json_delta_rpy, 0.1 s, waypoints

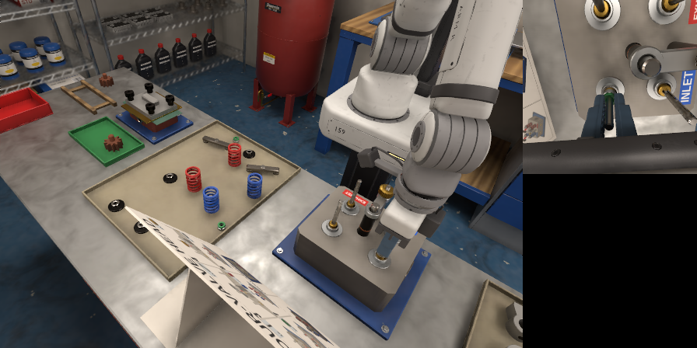R 449 200 129, 0 0 -100, -100 1 0, 11. Base. Camera 841 207 570, -59 -44 -68, -64 77 6

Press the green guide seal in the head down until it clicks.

{"arm": {"position": {"x": 0.1, "y": 0.0, "z": -17.6}, "rotation": {"roll": 0.0, "pitch": 0.4, "yaw": 0.0}}, "base": {"forward": 0.2, "left": 0.0, "turn_left": 0.1}}
